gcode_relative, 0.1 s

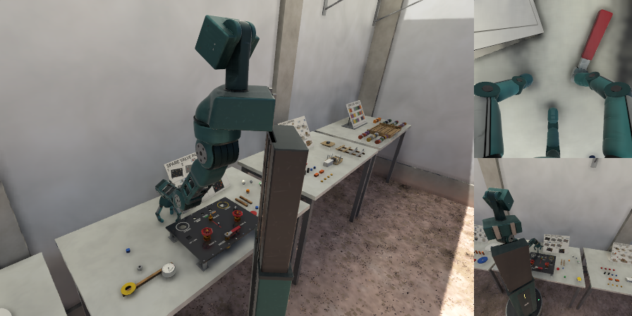R 366 -423 20, -1 0 -100, -8 100 0, 72, tips 0 -44 152, 39 23 152, -38 22 151. Base. Camera 24 683 899, -1 -91 -42, -100 -1 4

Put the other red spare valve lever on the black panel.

G91 G1 X7.1 Y0.2 Z0.0 A0.0 B0.0 C0.0 S71.0
